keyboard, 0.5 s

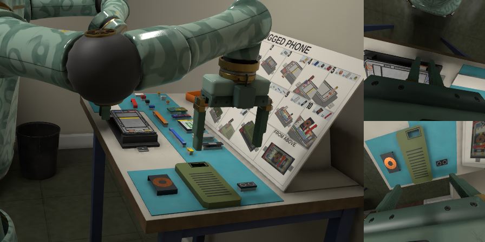R 114 292 751, 1 100 0, 94 -1 34, 110. L -159 367 1061, 0 100 0, -36 0 93, 19. Base. Camera 403, 3 33 94, 100 -10 0

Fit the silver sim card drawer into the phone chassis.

L> d11 w4 x19
